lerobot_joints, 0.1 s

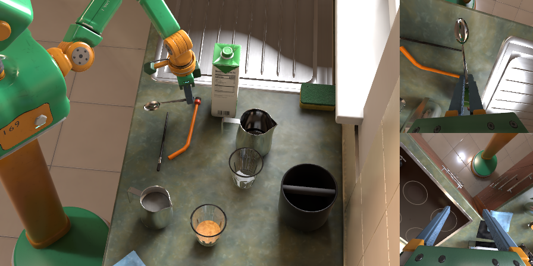R joints 151 44 -130 81 -52 104 -154, 347 -250 257, 0 0 -100, 0 100 0, 80. L joints 39 124 -64 122 -84 60 -113, 196 420 49, 2 11 -99, -89 46 3, 8. Torso joints 824. Camera 1039 -220 1472, -43 35 -83, 63 78 0
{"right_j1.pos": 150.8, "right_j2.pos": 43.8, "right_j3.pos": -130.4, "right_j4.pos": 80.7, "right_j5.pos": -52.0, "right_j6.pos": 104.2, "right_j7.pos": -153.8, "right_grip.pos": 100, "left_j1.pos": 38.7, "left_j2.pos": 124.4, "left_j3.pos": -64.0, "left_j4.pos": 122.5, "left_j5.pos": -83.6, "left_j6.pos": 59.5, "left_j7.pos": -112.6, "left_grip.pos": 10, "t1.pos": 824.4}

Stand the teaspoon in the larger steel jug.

{"right_j1.pos": 150.7, "right_j2.pos": 43.8, "right_j3.pos": -130.4, "right_j4.pos": 80.7, "right_j5.pos": -51.9, "right_j6.pos": 104.1, "right_j7.pos": -153.7, "right_grip.pos": 100, "left_j1.pos": 35.0, "left_j2.pos": 124.1, "left_j3.pos": -45.8, "left_j4.pos": 130.3, "left_j5.pos": -87.8, "left_j6.pos": 70.3, "left_j7.pos": -99.9, "left_grip.pos": 0, "t1.pos": 824.5}
